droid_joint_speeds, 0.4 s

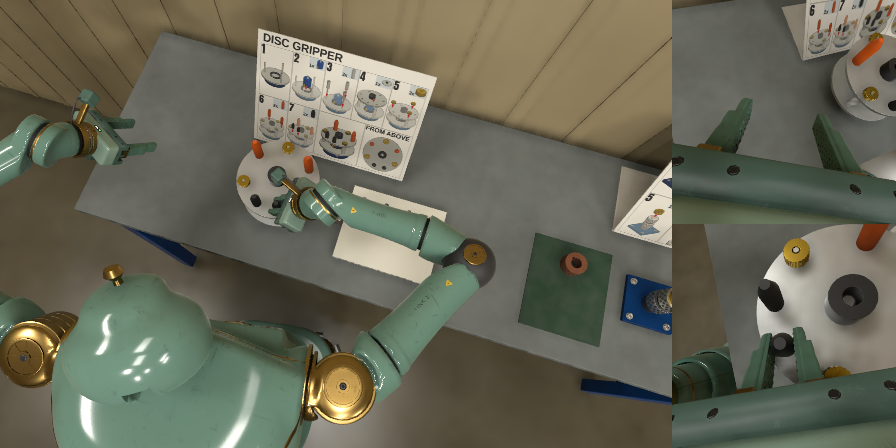R joints 89 45 -95 122 -115 55 -13, 420 -50 998, 15 58 -80, 97 -25 0, 21. L joints 113 71 -103 119 -106 59 -5, 505 251 1109, 50 -41 -76, -63 -78 -1, 66. Torso joints 351. Base. Camera 106 -219 2007, 28 3 -96, 13 -99 1

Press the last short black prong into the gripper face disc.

[-0.02, -0.01, -0.01, -0.02, -0.02, -0.01, 0.00, 0.90, 0.00, 0.00, 0.00, -0.01, 0.00, 0.00, -0.01, 0.40, -0.001, 0.000, 0.000, 0.000]
